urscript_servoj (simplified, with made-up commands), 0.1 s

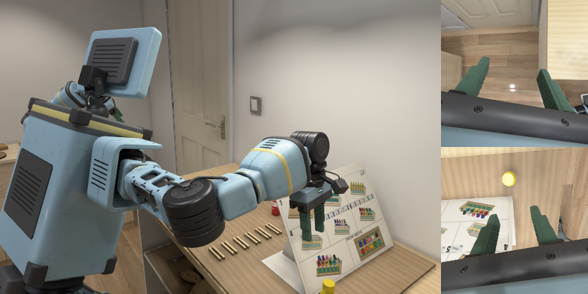R joints 99 110 -63 100 -91 101 -94, 266 -676 233, -2 -15 -99, -99 10 1, 46. L joints 108 86 -46 130 -90 94 13, 414 396 339, 57 0 -82, -41 -86 -29, 70. Torso joints 424. Base. Camera -354 -932 651, 71 63 -30, 66 -75 -1
right: servoj([1.7300, 1.9199, -1.0930, 1.7457, -1.5956, 1.7676, -1.6385])
right: rq_move(149)
left: servoj([1.8926, 1.4994, -0.8031, 2.2700, -1.5788, 1.6388, 0.2229])
left: rq_move(92)
set_torso([0.424])
set_base([0.000, 0.000, 0.0000])

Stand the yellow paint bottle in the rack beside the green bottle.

right: servoj([1.7044, 1.9137, -1.1283, 1.6965, -1.6386, 1.7021, -1.6855])
